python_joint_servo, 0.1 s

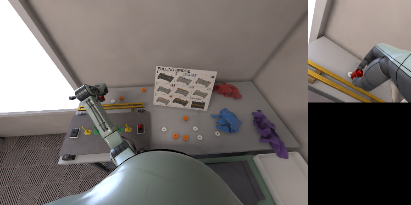R joints -48 29 90 -24 -82 32, 589 459 155, 12 3 -99, 97 20 13, 11, tips 20 34 149, 21 76 150, 8 53 76, -13 52 68. Torso joints 715. Base. Head 10 53. Camera 104 13 828, 60 10 -80, 17 -98 0
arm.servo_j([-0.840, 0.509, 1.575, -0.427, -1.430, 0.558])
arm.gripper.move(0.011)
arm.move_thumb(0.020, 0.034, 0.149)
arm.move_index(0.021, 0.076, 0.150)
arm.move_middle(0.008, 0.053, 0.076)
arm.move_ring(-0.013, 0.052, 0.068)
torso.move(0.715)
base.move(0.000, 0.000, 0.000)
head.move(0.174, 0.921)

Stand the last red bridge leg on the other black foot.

arm.servo_j([-0.944, 0.495, 1.629, -0.466, -1.513, 0.608])
arm.gripper.move(0.000)
arm.move_thumb(0.022, 0.050, 0.145)
arm.move_index(0.023, 0.062, 0.145)
arm.move_middle(0.008, 0.054, 0.076)
head.move(0.172, 0.921)
